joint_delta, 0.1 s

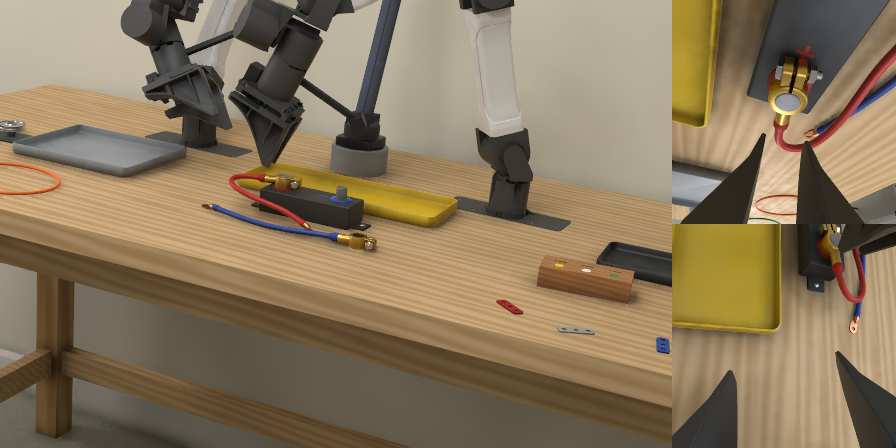R joints 5 -37 149 45 54 81, 224 -150 104, 26 61 -75, 86 21 47, 75. L joints 47 15 97 47 78 -28, 314 3 81, 9 -40 -91, 98 22 0, 28. Camera 1738 824 506, -85 -42 -30, -47 88 9

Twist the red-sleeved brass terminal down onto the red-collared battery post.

L495473466553498495540
